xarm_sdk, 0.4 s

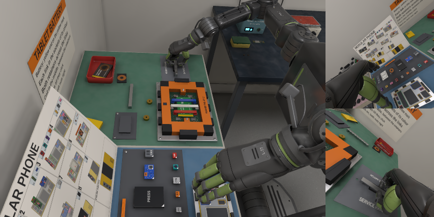R 441 -396 4, 7 0 -100, 100 -3 7, 1, tips 18 34 106, 19 57 108, 7 44 68, -9 40 60, -20 38 55. L 408 295 248, 0 0 -100, -100 0 0, 96, tips 15 12 123, 21 -106 124, 4 -106 125, -13 -107 122, -28 -104 102. Base. Camera 575 534 710, -7 -68 -73, -100 3 7
right.set_servo_cartesian([441.4, -396.0, 3.8, 176.1, -0.2, 88.5])
right.set_gripper_position(10)
right.move_thumb(17.7, 34.0, 106.2)
right.move_index(18.8, 56.9, 107.7)
right.move_middle(6.8, 43.5, 68.3)
right.move_ring(-9.4, 39.9, 60.4)
right.move_little(-20.1, 38.0, 55.5)
left.set_servo_cartesian([408.5, 295.1, 248.0, 180.0, -0.1, -90.0])
left.set_gripper_position(850)
left.move_thumb(15.1, 12.0, 123.1)
left.move_index(21.1, -105.7, 124.2)
left.move_middle(4.0, -106.2, 125.3)
left.move_ring(-12.5, -106.9, 121.5)
left.move_little(-28.1, -104.4, 102.2)
base.move(0.0, 0.0, 0.0)

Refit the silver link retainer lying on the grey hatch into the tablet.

right.set_servo_cartesian([441.9, -384.8, 56.9, 176.2, -0.2, 88.5])
right.set_gripper_position(0)
right.move_thumb(17.7, 39.0, 103.9)
right.move_index(19.5, 52.6, 105.4)
right.move_middle(6.7, 43.5, 68.6)
right.move_ring(-9.8, 40.2, 60.5)
right.move_little(-19.7, 38.1, 55.5)
left.set_servo_cartesian([408.5, 295.1, 248.0, 180.0, -0.2, -90.0])
